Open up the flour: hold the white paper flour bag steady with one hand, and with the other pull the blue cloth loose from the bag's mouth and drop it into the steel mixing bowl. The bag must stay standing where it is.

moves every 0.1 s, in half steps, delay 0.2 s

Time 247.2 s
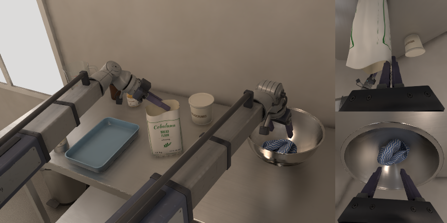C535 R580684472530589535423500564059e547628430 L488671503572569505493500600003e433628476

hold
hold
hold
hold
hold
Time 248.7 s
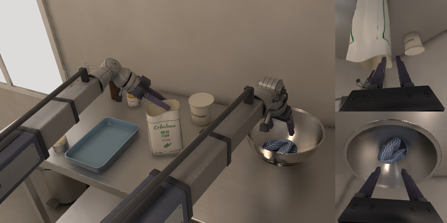C535 R581680472530589535423500564060e547625430 L488668503572569505493500600028e433625477

R499436499e493452493 L499436499e494452500
R499440499e497452497 L499442499e497452500
R500440500e500452500 L499444499e500452500
R500440500e499452499 L499444499e499452501
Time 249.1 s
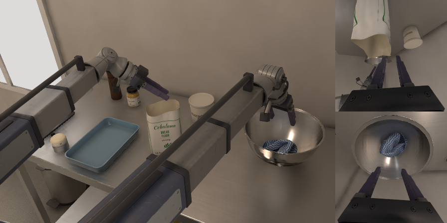C535 R580669472531588536423500564060e546615429 L488657503573568505493500600028e432615476

R499440499e499452499 L499444499e500452500
R499440499e499452499 L499442499e500452500
R499442499e500454500 L500444500e500454500
R499444499e500452500 L500446500e500452500
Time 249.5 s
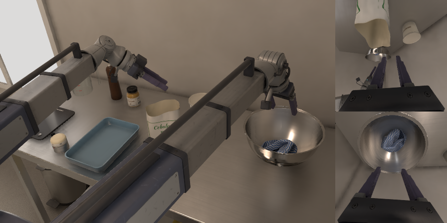C535 R580659473531588536423500564060e546605430 L488647503573568505493500600028e432605476

R499450499e503452503 L499452499e504452501
R499460499e506460506 L499464499e506460500
L500480497
hold
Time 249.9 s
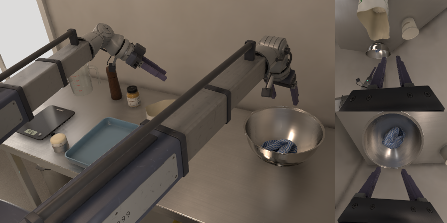C535 R580650473530589535423500564060e546595430 L488637503572569505493500600028e432595477

hold
hold
hold
hold
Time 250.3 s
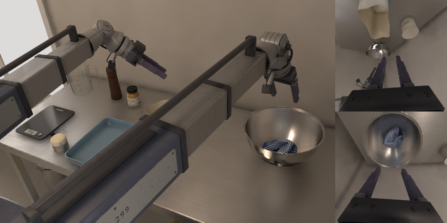C535 R580649473530589535423500564060e547593430 L488636503572569505493500600028e433593476

hold
hold
hold
hold
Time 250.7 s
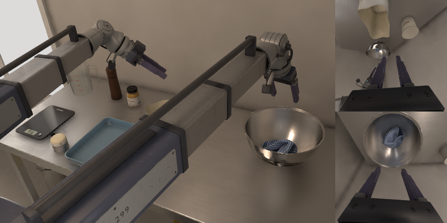C535 R580649473530589535423500564060e547593430 L488636503572569505493500600028e433593476

hold
hold
hold
hold
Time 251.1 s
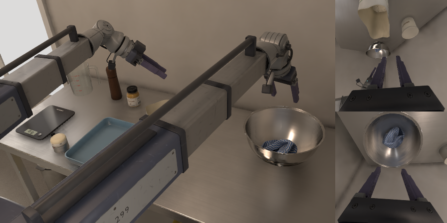C535 R580649473530589535423500564060e547593430 L488636503572569505493500600028e433593476

done
